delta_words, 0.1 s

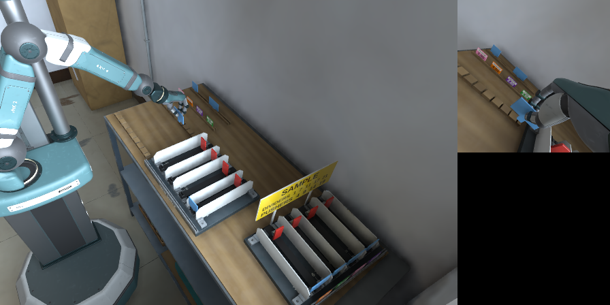R -147 806 993, 11 99 7, 80 -13 59, 0, tips 15 41 124, 24 54 125, 6 54 125. Base. Camera 948, 5 72 70, 100 -7 0

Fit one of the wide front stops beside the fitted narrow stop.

R left 46 up 4 near 32 tipnear 1 tipleft 1t502516494i498493497m500493496
